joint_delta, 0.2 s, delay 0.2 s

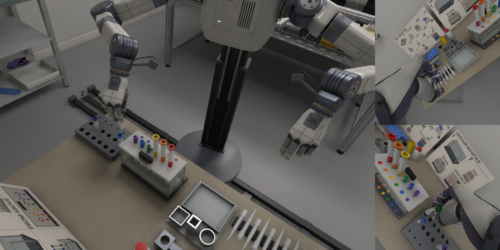R joints 49 53 -55 110 44 -70 42, 571 -233 991, 0 0 -100, 99 15 0, 7, tips 15 35 124, 24 57 125, 6 57 126, -10 42 56, -22 42 51. L joints 45 70 -46 117 65 -62 22, 519 300 1042, 0 0 -100, -94 35 0, 16, tips 15 -31 124, 24 -62 125, 7 -63 125, -10 -40 66, -21 -39 59. Torso joints 782. Camera 1085 157 1593, -68 -20 -71, -37 92 9

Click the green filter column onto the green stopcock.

R585354469454461397553493t501514495i498493497m499492496r500500500l500500500 L499501500500500502500499t500500500i500500500m500501500l500500500
